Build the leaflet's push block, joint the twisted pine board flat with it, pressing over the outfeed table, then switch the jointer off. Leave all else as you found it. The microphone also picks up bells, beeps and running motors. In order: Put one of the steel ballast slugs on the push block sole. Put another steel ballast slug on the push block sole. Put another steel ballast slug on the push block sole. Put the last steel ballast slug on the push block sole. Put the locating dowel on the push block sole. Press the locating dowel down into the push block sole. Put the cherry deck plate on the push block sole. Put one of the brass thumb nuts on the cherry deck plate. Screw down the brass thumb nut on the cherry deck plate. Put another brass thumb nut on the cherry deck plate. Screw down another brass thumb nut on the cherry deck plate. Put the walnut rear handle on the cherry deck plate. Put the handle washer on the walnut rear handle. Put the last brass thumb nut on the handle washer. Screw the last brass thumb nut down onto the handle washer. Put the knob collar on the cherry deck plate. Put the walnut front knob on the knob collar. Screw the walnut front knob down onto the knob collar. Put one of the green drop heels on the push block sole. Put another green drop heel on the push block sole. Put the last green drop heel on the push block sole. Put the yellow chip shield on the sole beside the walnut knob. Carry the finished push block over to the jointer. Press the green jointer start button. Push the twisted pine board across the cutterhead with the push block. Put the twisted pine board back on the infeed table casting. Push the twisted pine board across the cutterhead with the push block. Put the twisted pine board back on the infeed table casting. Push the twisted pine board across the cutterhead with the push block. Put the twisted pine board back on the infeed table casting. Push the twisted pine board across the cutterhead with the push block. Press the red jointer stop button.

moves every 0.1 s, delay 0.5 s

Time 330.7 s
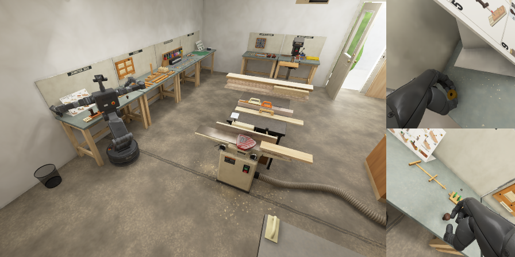C536 R221803943500600499408500539006t518532606i518562608m506543574r490540566l478539559e303760886 L000853818500600499542500409019t515471624i524437625m506436625r490460562l479461556e065784758

L500496500
L500491500
L500482500t501485496r499499499l500499499
L500473501
L500460501500499500500
L500448501r500498499
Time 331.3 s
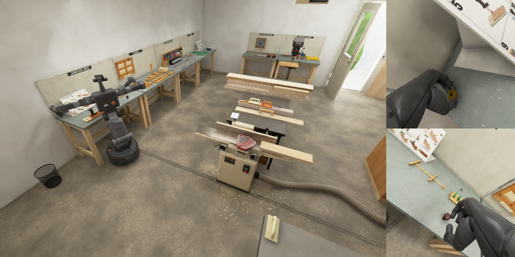C536 R221803943500600499408500539006t518532606i518562608m506543574r490540566l478539559e303760886 L000853818500600499542500409019t515471624i524438625m506436625r490460558l479460552e065784758

L500441500
L500440500500499500500
L500440500
L502441501500499500500e498481500
L509450504500499500500
